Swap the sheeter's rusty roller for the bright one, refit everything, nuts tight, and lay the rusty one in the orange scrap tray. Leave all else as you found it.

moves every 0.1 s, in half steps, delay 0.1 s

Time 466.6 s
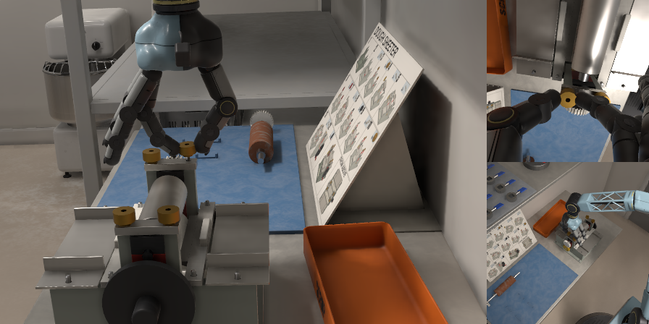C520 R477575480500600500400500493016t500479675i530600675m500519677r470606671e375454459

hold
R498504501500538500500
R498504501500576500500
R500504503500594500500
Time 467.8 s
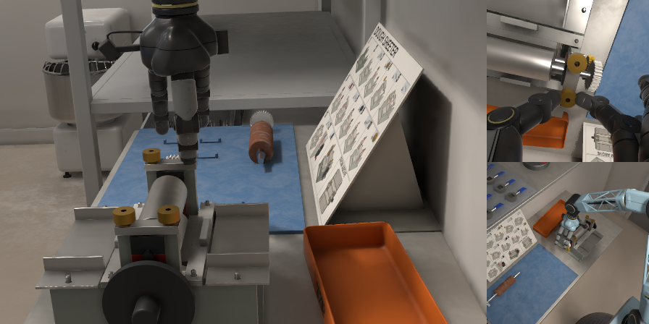C520 R476576480500600500495500600017t500479675i530600675m500519677r470606671e381441478

R497498503500596500500
R497498503501596502500
R497498503501598502500
R498498504501600502500
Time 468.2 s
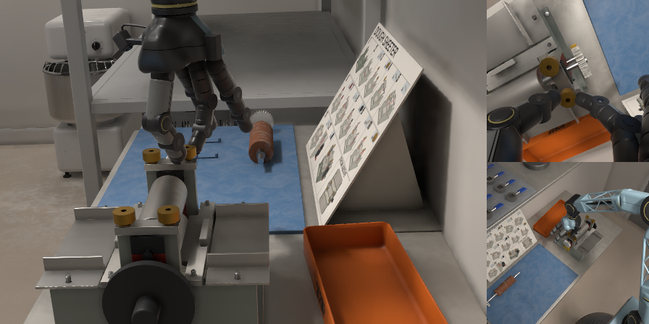C520 R476576480500600500562499579016t500479675i530600675m500519678r470606671e384436487

R498498504501600502500
R498498504500600503500e517488540
R499498506498602501500
R499500506500602500500
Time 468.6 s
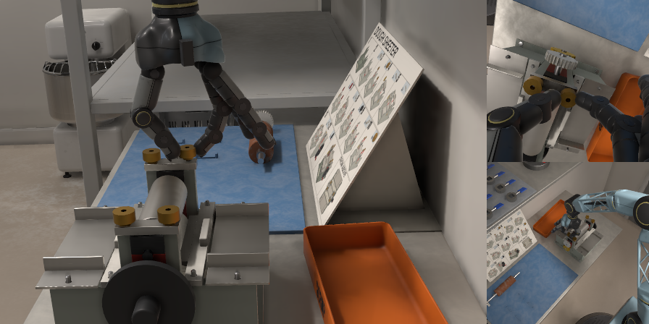C520 R476576480500600500599500516017t500479675i530600675m500519678r470606671e388433496

R501498504500600500500
R501498504501600502500
R501500504501600502500
R503500503500602500500
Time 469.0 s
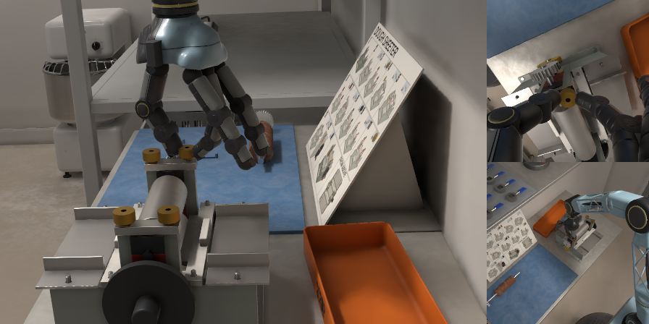C520 R476576480500600500584500445017t500479675i530600675m500519678r470606671e392432505

R503500503500602500500
R503500503500600500500e516498533
R503500503503600500500
R504500502503602500500
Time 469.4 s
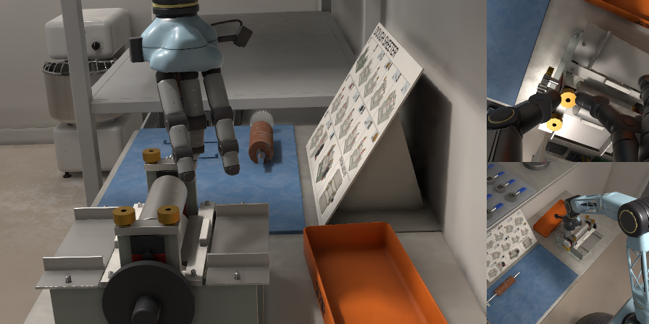C520 R476576480500600500524500403016t500479675i530600675m500519678r470606671e395431513

R504500502500602500500
R503500500500600500500
R503500500500600500500
R503500500501600502500
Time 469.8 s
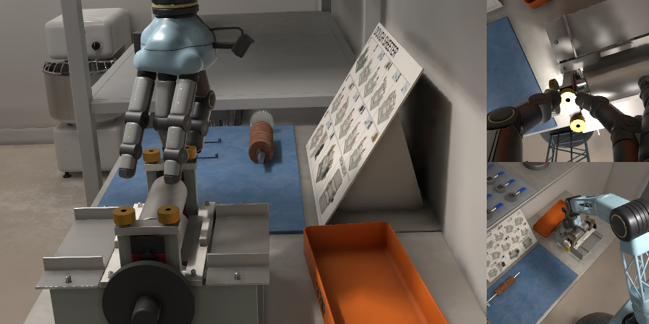C520 R476576480500600500452500412017t500479675i530600675m500519678r470606671e399431521

R503500500501602502500
R502500499500602500500
R502500499500600500500
R502502499500600500500e518510535
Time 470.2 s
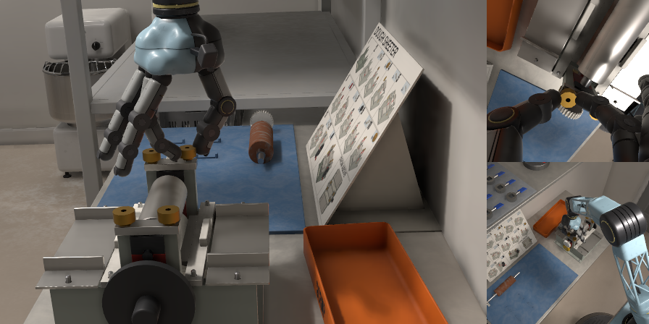C520 R476576480500600500405500469017t500479675i530600675m500519678r470606671e403433529

R500502497500602500500t500517493m500472487
R499500498500590500500
R500502500500574500500
R499502498500562500500
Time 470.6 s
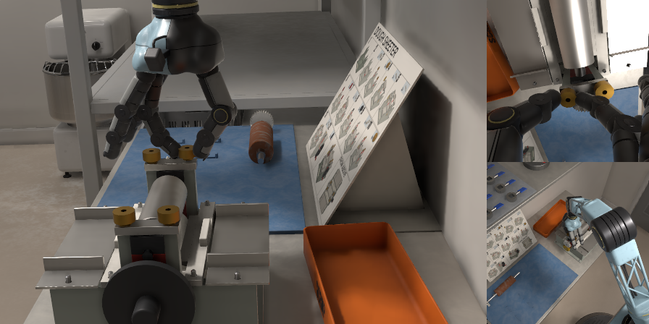C520 R476576480500600500407500536016t500479675i530600675m500519678r470606671e406434537

R499502498501554502500t500513495m500478491e518514532
R499502498501534502500t500504499m500492498
Rt500499500m500500501
Rm500501500
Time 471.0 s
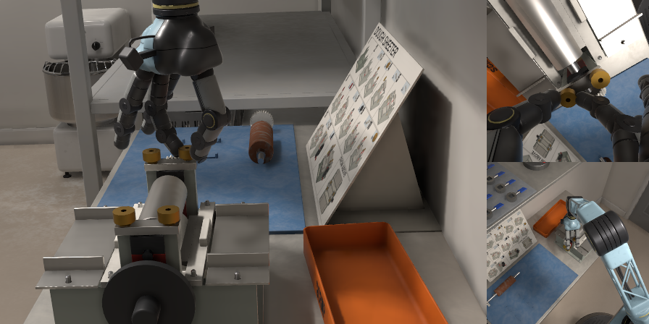C520 R476576480500600500423500564018t500478675i530600675m500520678r470606671e409437542

Rt500499500
Rm500500499
Rt500497499m500502499
Rt500494500i500508495m500505500r500506496
Rt500493500i500514491m500506500r500510493
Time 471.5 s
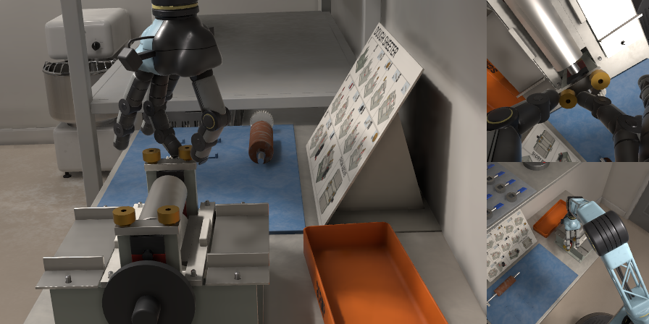C520 R476576479500600500423500564023t500476675i530600675m500522678r470607671e409437543

Rt500496500i500519487m500504500
Rt500498500i500515489m500501500r500507495
Ri500512491r500506495
Ri500507494r500505496
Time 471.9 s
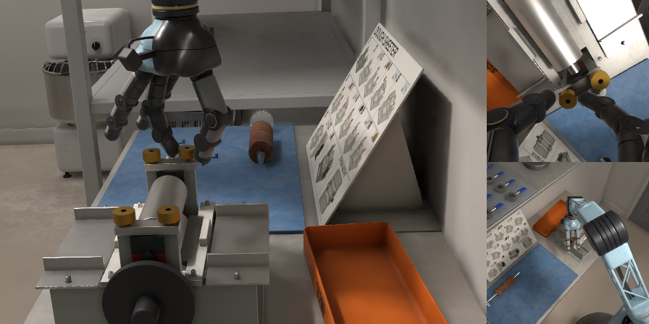C520 R476576479500600500423500564032t500471675i530618662m500527678r470616665e409437543

Ri500505496r500505496
Rr500505496
R500498500i500504497r500505495
R500492500500492500500i500502498r500504496e501500514
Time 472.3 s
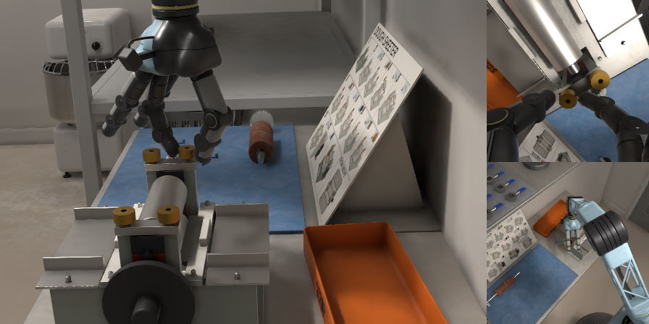C520 R476576479500600500423500564032t500471675i530623658m500526678r470621661e409437543

R500486500499478498500r500504496e502500519
R501486502499448498500e493492501
R500490500500418500500i500502498
R499494498500404500500
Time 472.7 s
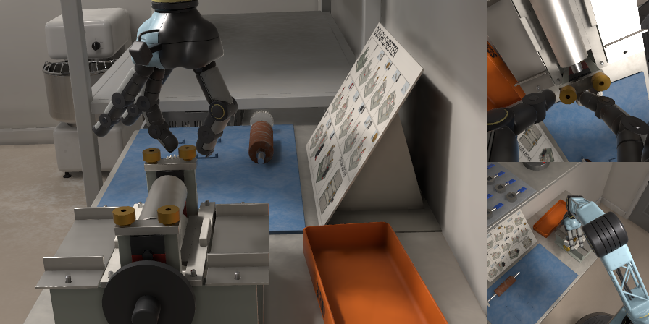C520 R476574480500600500409500541032t500471675i530622659m500526678r470621661e409436544

R500496500499402498500i500503497
R498498501499402498500
R500498500500402500500r500505496
R500498500500402500500
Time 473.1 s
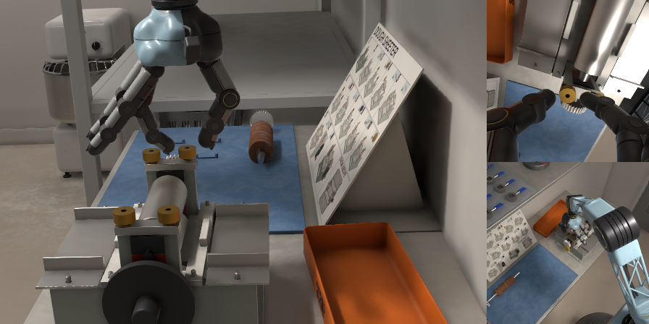C520 R476573480500600500405500470032t500471675i530622659m500526678r470621660e405433537

R500500500500402500500
R500498500499402498500r500501499
R500498500499402498500
R500498500500402500500
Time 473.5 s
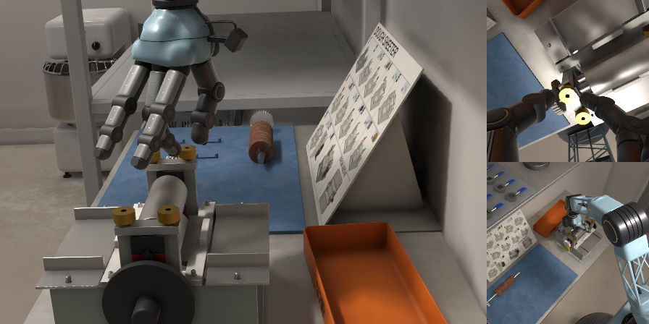C520 R476573480500600499449500414032t500471675i530622659m500526678r470625657e401431529

R500500500500402500500
R500500500500402500500e479496455
R498498501500402500500
R500498500502402499500
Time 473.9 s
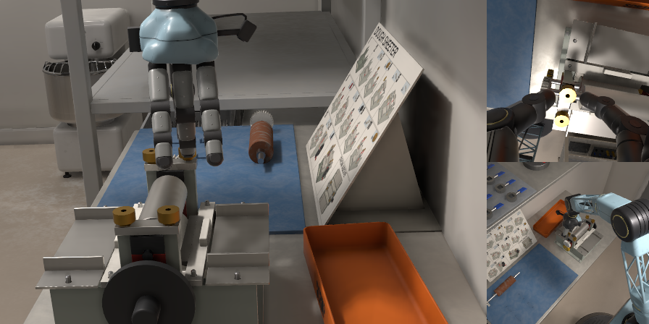C520 R476573480500600499519499402032t500471675i530622659m500526678r470625657e397430521

R500500500502402499500
R500500500500402500500
R498498501500402500500
R500498500500402500500
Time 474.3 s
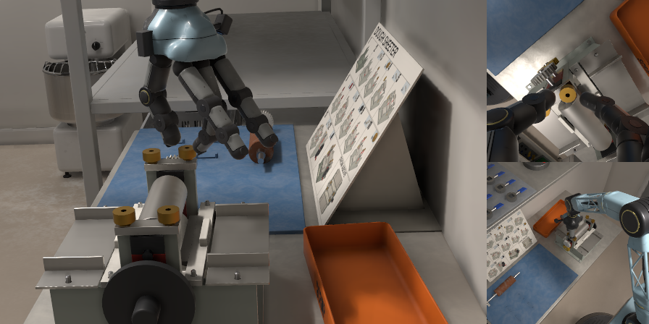C520 R476573480500600500580500440032t500471675i530622659m500526678r470625657e394430513

R500500500500402500500
R500500500500402500500
R500500500500402500500
R500498500500402500500
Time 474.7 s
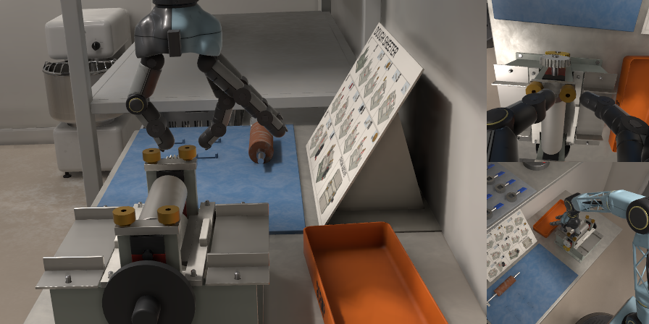C520 R476573480500600500600500508032t500471675i530622659m500526678r470625657e391430506

R500500500500402500500
R500500500500402500500
R500502500500402500500e481512454
R500506500502402499500
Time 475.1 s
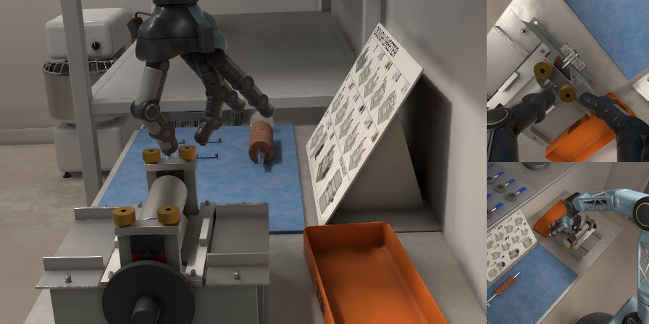C520 R476573480499600500569501572032t500471675i530622659m500526678r470625657e387432498

R500512500502416499500
R500516500500436500500i500503497
R500510500499462498500t500503500m500497500
R500506500500484500500t500504500m500496500
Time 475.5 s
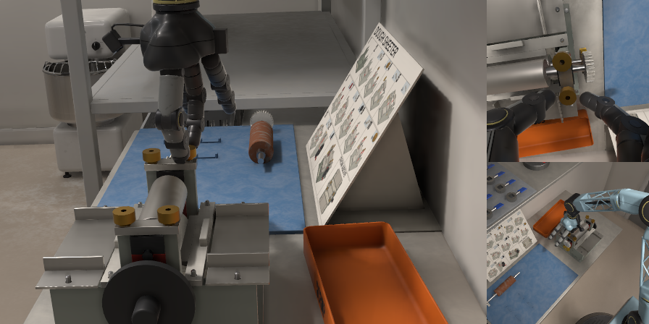C520 R476576480500600500520500598032t500471675i530622660m500526678r470625657e385435489

Ri500503497m500496500
Rt500504500m500496500
Rt500504500m500496500
Rm500496500
Rt500501500m500498499
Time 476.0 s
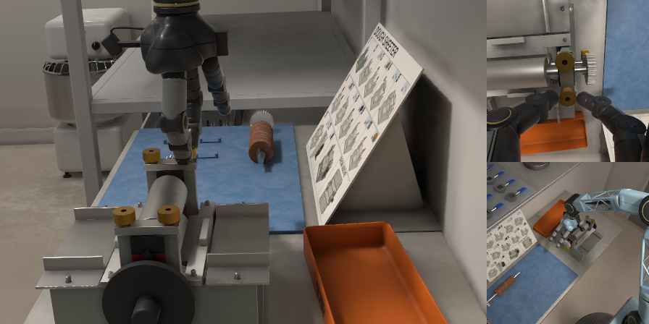C520 R476576480500600500516500599022t500476676i530621660m500522678r470625657e385436488

Rt500507497i500501499m500487495r500496503
Rt500514494i500498502m500477490r500493506
R500498500500502500500t500518493i500494505m500472488r500493506
R500498500500530500500i500492506r500492506
R500498500500570500500i500492506r500492506
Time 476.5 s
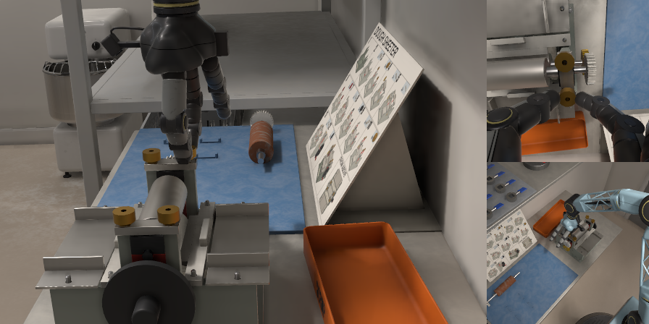C520 R476576480500600500517500599018t500478675i530618663m500519677r470619661e385436488

R500498500500594500500i500493505m500473488r500492506
R498498501500602500500i500494504r500492505
R498498501500602500500r500492505
R500498500500602500500i500496502r500492505
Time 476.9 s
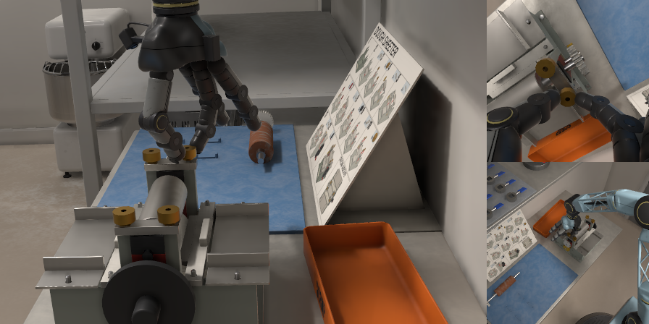C520 R476576480500600500570500571018t500478675i530610669m500519677r470610668e388433496

R500498500500600500500i500497502r500492505
R498498501500600500500i500496502r500492504
R498498501501602502500i500496502r500495502
R498498501501602502500
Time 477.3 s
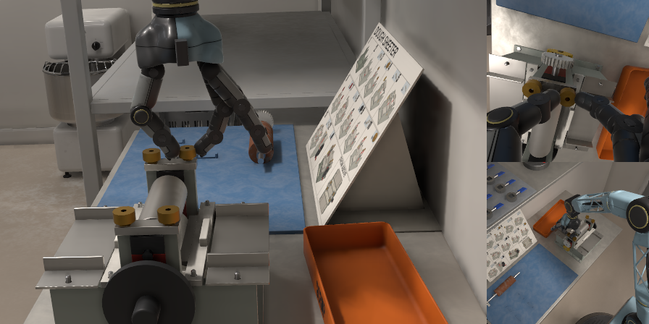C520 R476576480500600500600500505018t500478675i530605672m500519677r470601674e391431505

R498500501500600500500i500497502r500497501
R500500503500600500500i500496502r500496502
R500500503500602500500e515500532
R500500503501602502500i500499500r500498501
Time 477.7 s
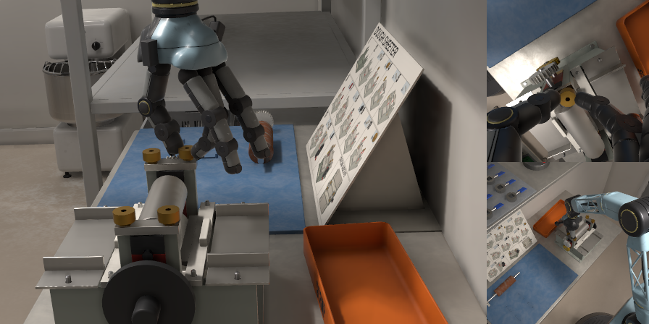C520 R476576480500600500576500435017t500478675i530601674m500519677r470596675e395431513

R500500503501602502500i500499500
R500500503501600502500i500498500
R500500503500600500500
R500500503500602500500i500497501
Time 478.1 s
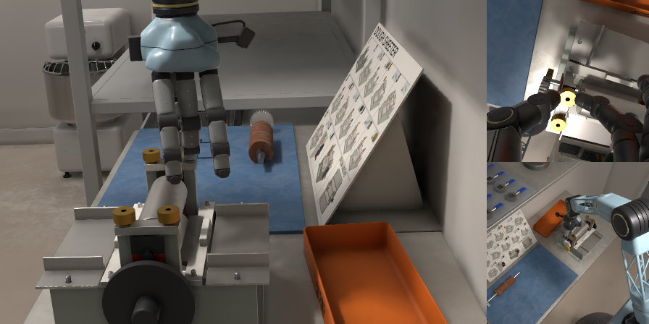C520 R476576480500600500512500401017t500478675i530598675m500519677r470594677e398431520

R500500503500602500500
R501500502501600502500
R501500502501600502500
R501500502501602502500
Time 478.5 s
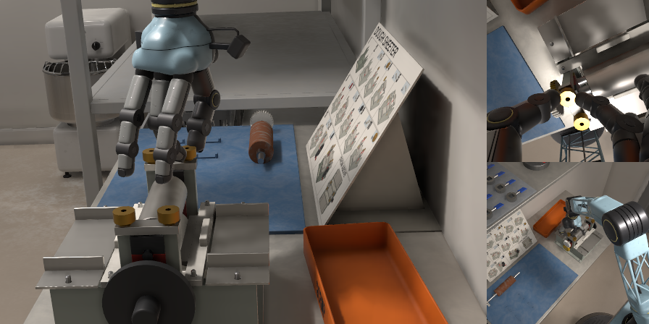C520 R476576480500600500441500419017t500478675i530595676m500519677r470594677e402432529

R500500503500602500500
R501502502500600500500
R501502502501598502500
R501502502501598502500
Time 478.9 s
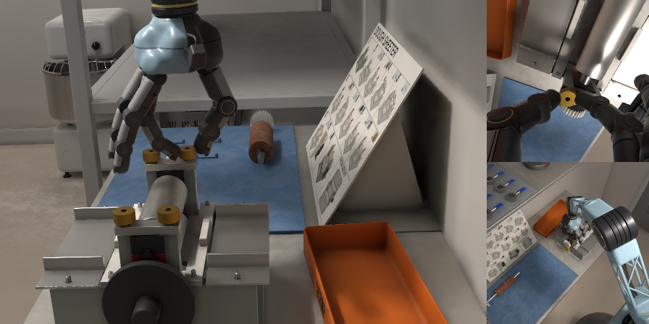C520 R476576480500600500402500481017t500478675i530595676m500519677r470594677e406434537

R501502502501598502500
R501502502498596501500
R501502502498574501500t500509497m500486495
R500500500500536500500t500501500m500499500
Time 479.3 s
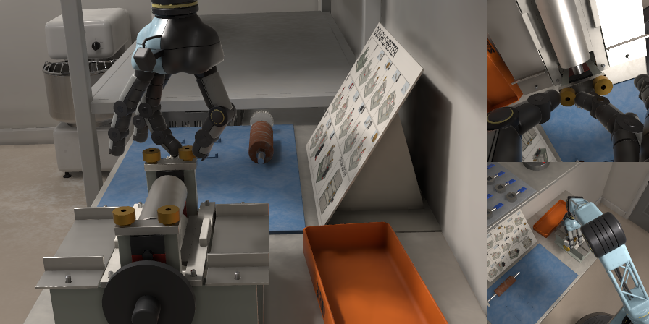C520 R476576480500600500414500550017t500478675i530595676m500519677r470594677e411438546

R500502500t500499500m500501500
R500502500500500500500
Rt500499500m500500499
Rt500499500
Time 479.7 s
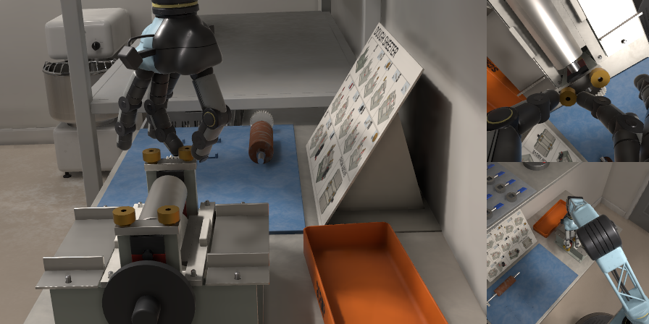C520 R476576480500600500423500564021t500477675i530595676m500522678r470594677e412439548

Rt500496500m500503500
Rm500503500
hold
Ri500512494m500502500r500513494
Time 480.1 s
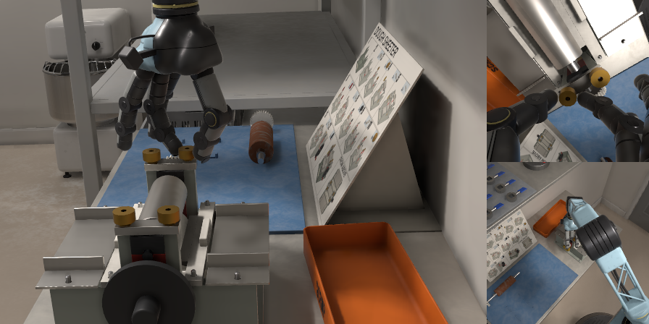C520 R476576480500600500423500564027t500473675i530595676m500524677r470594677e412439548

Ri500520489r500519489
Rt500499500i500520488m500502500r500523486
Ri500517488m500501501r500518487
Ri500512491r500512490
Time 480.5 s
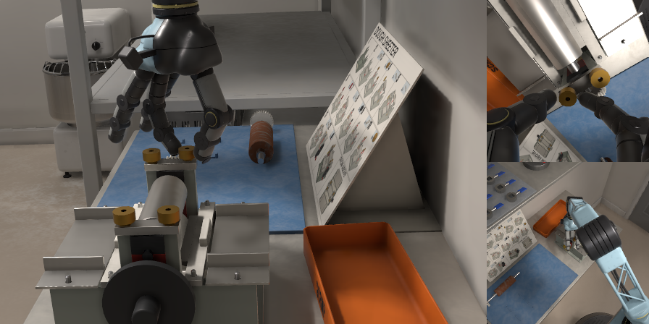C520 R476576480500600500423500564030t500472675i530613666m500526677r470615665e412439548

Ri500509493r500506495
R498496501500496500500r500505496
R498488501500488500500r500503497e499500508
R500484500500464500500r500504497e497496505
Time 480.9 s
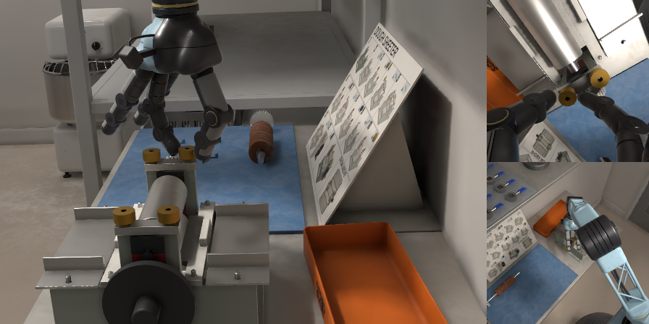C520 R476575480500600500422500562031t500472675i530624658m500526678r470622660e412439548

R500488500500432500500i500501499r500504497
R499492498500408500500
R499496498500402500500r500502498
R501498502499402498500i500502498
